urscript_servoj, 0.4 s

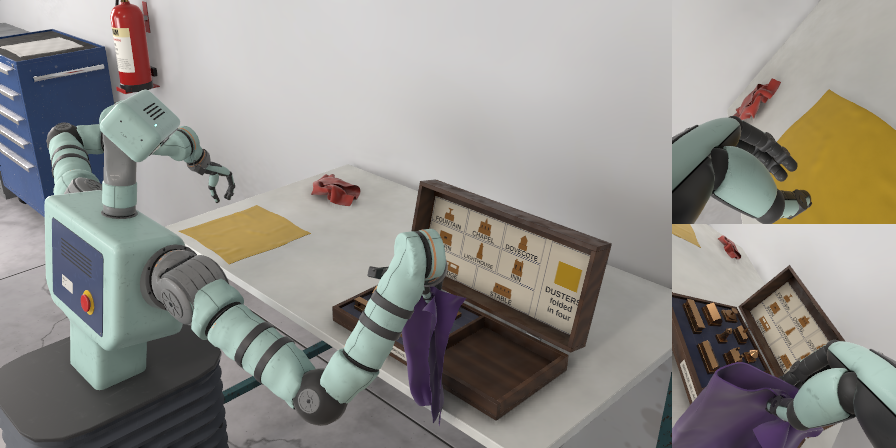R joints 17 65 53 99 139 -135 28, 386 -519 241, 16 8 -98, 88 45 18, 0, tips 14 39 103, 18 48 106, 3 44 104. L joints 66 97 -52 121 91 -69 70, 500 333 140, 0 0 -100, -100 1 0, 20, tips 13 -23 104, 18 -55 105, 3 -56 105. Torso joints 201. Base. Camera -497 -1288 953, 59 68 -43, 75 -66 -3
servoj([0.3005, 1.1290, 0.9293, 1.7338, 2.4229, -2.3589, 0.4853]) # right
rq_move(255) # right
set_thumb([0.014, 0.039, 0.103]) # right
set_index([0.018, 0.048, 0.106]) # right
set_middle([0.003, 0.044, 0.104]) # right
servoj([1.1509, 1.6881, -0.9144, 2.1158, 1.5819, -1.2112, 1.2267]) # left
rq_move(191) # left
set_thumb([0.013, -0.023, 0.104]) # left
set_index([0.018, -0.055, 0.105]) # left
set_middle([0.003, -0.056, 0.105]) # left
set_torso([0.201])
set_base([0.000, 0.000, 0.0000])

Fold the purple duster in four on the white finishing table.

servoj([0.3990, 0.9952, 0.9203, 1.7216, 2.2880, -2.3420, 0.4018]) # right
set_thumb([0.014, 0.045, 0.101]) # right
set_index([0.017, 0.038, 0.102]) # right
set_middle([0.004, 0.042, 0.104]) # right
rq_move(192) # left
set_index([0.018, -0.056, 0.105]) # left
